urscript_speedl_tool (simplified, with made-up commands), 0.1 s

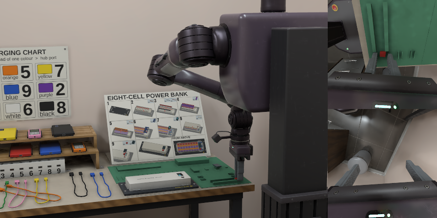R 499 403 2008, -1 100 0, -66 0 75, 110. L 260 558 1686, 0 100 0, -12 0 99, 23. Base. Camera 576, 0 18 98, 100 1 0

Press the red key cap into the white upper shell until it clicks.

right: speedl(in_tool([0.000, 0.000, 0.000, 0.00, 0.00, 0.00]), a=5)
right: rq_move(0)
left: speedl(in_tool([0.000, 0.000, 0.000, 0.00, 0.00, 0.00]), a=5)
left: rq_move(255)
set_base([0.000, 0.000, 0.00])
